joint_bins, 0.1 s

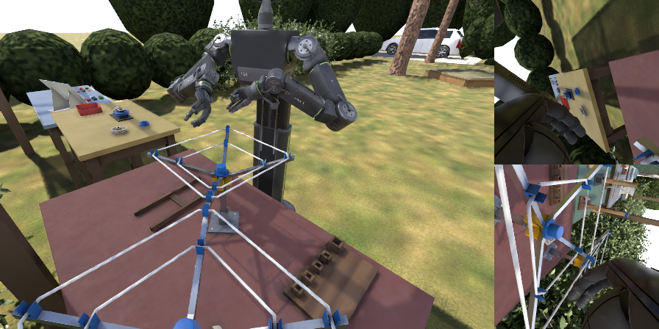R joints 48 25 -58 117 14 -73 -25, 556 -25 367, 78 -30 -55, 30 95 -10, 34, tips 13 16 105, 20 63 105, 5 63 105, -8 34 56, -18 33 49. L joints 23 42 -34 138 75 -62 -92, 373 24 365, 66 -52 -55, 67 73 11, 34, tips 12 -16 105, 20 -62 106, 6 -62 105, -8 -34 55, -18 -33 50. Torso joints 842. Base. Camera 1106 507 641, -75 -42 -52, -49 87 1

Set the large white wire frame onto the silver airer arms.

128 128 128 128 128 128 128 108 128 128 128 128 128 128 128 128 128 128 128 128 128 128 128 128 128 128 128 128 128 128 107 128 128 128 128 128 128 128 128 128 128 128 128 128 128 128 128 128 128 128
